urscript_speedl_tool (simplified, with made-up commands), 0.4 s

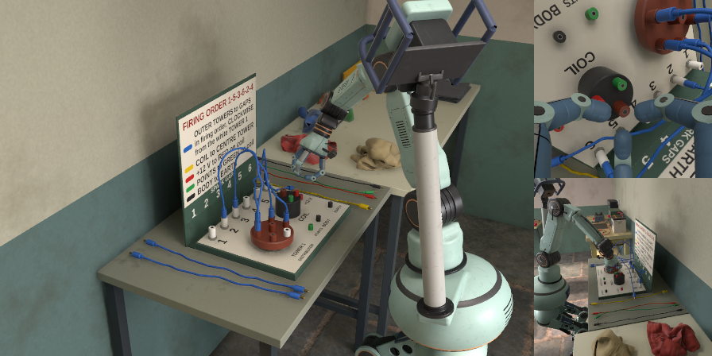R 108 886 1695, -43 86 -29, -90 -43 5, 26, tips 0 -21 133, 18 10 133, -18 10 133. Base. Camera 1048, 0 47 89, 100 0 0

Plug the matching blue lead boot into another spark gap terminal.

speedl(in_tool([-0.131, 0.011, -0.009, 0.63, -0.36, -0.83]), a=5)
rq_move(209)
set_thumb([0.000, 0.000, 0.000])
set_index([0.000, 0.000, 0.000])
set_middle([0.000, 0.000, 0.000])
set_base([0.000, 0.000, 0.000])
